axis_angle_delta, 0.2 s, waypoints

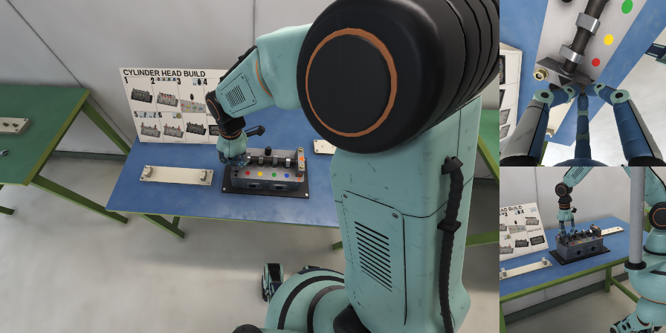R 378 288 159, -1 -1 -100, -100 8 1, 7, tips 0 -12 146, 11 6 145, -9 6 146. Base. Camera 38 215 736, 49 3 -87, 7 -100 0

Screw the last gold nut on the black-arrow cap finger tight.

position: 0.0 0.0 0.0; rotation: -0.02 -0.02 -1.00 28.5; gripper: 0.6; thumb: 0.0 1.8 -1.1; index: -2.3 -1.2 -1.6; middle: 2.3 -1.4 -1.7
